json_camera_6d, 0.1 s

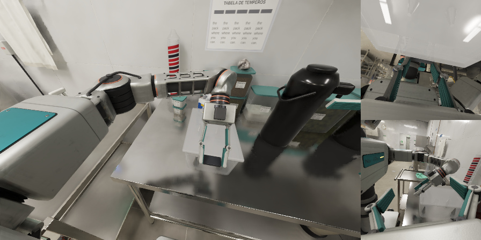R 330 27 241, -96 -11 25, 23 -83 50, 144. L 105 127 392, -14 99 -8, 98 12 -15, 59. Camera 487, 0 -79 -62
{"right": {"position": [0.330, 0.027, 0.241], "rotation": [-0.154, -0.540, -0.827, 0.226, -0.834, 0.503], "gripper": 0.144}, "left": {"position": [0.105, 0.127, 0.392], "rotation": [0.142, 0.096, 0.985, 0.980, 0.124, -0.153], "gripper": 0.059}}

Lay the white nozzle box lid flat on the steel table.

{"right": {"position": [0.330, 0.027, 0.241], "rotation": [-0.153, -0.540, -0.827, 0.226, -0.834, 0.503], "gripper": 0.144}, "left": {"position": [0.106, 0.122, 0.392], "rotation": [0.116, 0.253, 0.961, 0.980, 0.127, -0.152], "gripper": 0.049}}
